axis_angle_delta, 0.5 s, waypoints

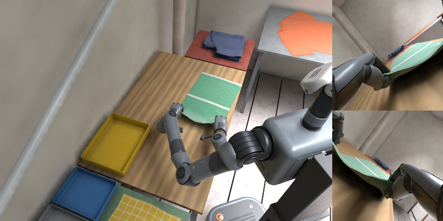R 475 77 54, 50 -30 -81, 69 -42 59, 0, tips 13 38 124, 24 49 125, 6 54 128, -13 48 121. L 622 252 54, 44 -39 -81, -60 54 -59, 0, tips 16 -43 121, 24 -55 124, 6 -55 124, -13 -49 121. Base. Camera -326 643 1234, 63 -20 -75, -31 -95 0

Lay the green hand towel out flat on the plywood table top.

right position: -0.1 0.1 0.0; thumb: 0.9 4.0 -2.2; index: -0.2 -2.2 -1.2; middle: 0.0 -1.9 -1.0; ring: 0.0 0.0 0.0
left position: -0.1 0.2 0.0; thumb: 0.6 -3.2 -1.8; index: -0.2 2.2 -1.1; middle: 0.0 1.1 -0.5; ring: 0.0 0.0 0.0
base: -4.2 -0.2 5.9
